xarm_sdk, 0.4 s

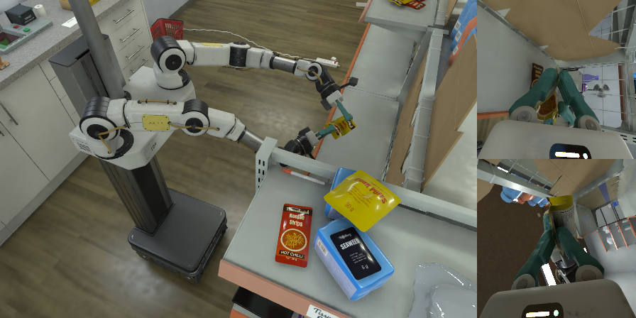R 670 188 172, 61 76 23, -16 41 -90, 1. L 711 242 197, 77 -51 -37, -8 -66 74, 1. Camera 743 -625 961, -30 56 -77, 90 43 -4
right.set_servo_cartesian([669.6, 188.4, 172.3, -75.6, 21.9, -33.6])
right.set_gripper_position(9)
left.set_servo_cartesian([711.0, 242.0, 197.2, 116.7, -33.8, 40.8])
left.set_gripper_position(9)

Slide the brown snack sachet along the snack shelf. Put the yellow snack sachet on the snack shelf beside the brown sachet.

right.set_servo_cartesian([669.8, 188.4, 172.3, -75.5, 21.8, -33.5])
right.set_gripper_position(0)
left.set_servo_cartesian([723.0, 258.0, 200.5, 113.7, -22.1, 47.1])
left.set_gripper_position(0)
